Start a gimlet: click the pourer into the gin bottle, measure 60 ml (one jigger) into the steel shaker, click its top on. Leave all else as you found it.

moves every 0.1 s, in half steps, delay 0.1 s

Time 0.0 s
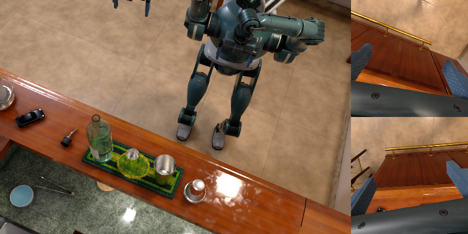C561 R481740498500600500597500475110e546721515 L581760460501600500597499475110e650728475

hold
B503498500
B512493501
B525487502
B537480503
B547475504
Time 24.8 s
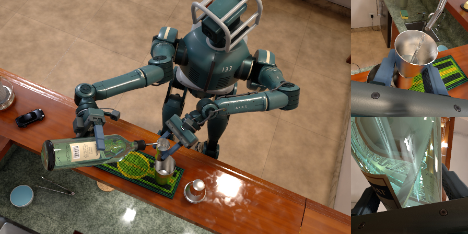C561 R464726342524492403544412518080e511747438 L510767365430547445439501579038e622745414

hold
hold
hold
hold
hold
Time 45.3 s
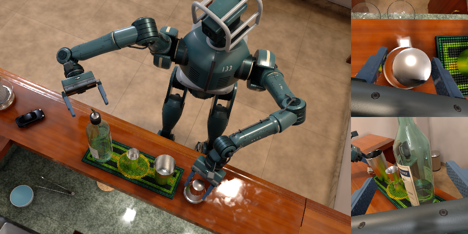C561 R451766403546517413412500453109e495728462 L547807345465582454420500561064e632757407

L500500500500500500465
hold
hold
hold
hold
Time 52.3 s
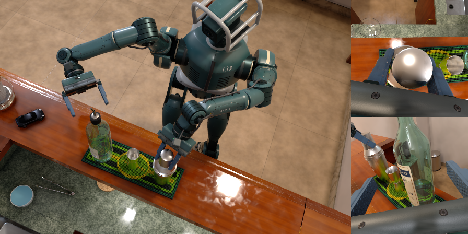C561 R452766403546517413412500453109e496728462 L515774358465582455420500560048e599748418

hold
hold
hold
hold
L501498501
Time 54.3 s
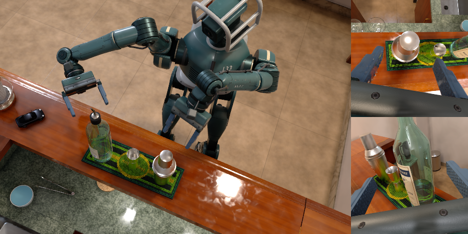C561 R452766403546517413412500453109e496728462 L524749369466582455420500560079e602738426

hold
hold
hold
hold
hold
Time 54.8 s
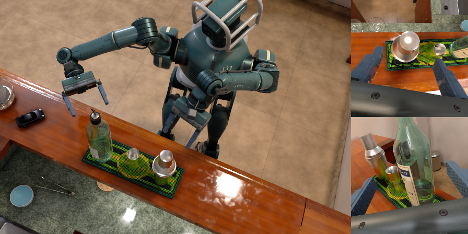C561 R452766403546517413412500453109e496728462 L524749369466582455420500560079e602738426

hold
hold
hold
hold
hold
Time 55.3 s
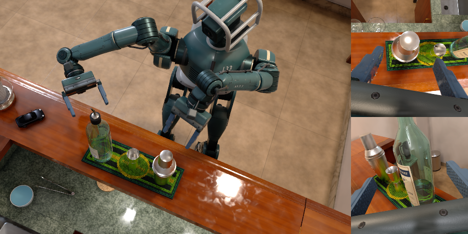C561 R452766403546517413412500453109e496728462 L524749369466582455420500560079e602738426

done
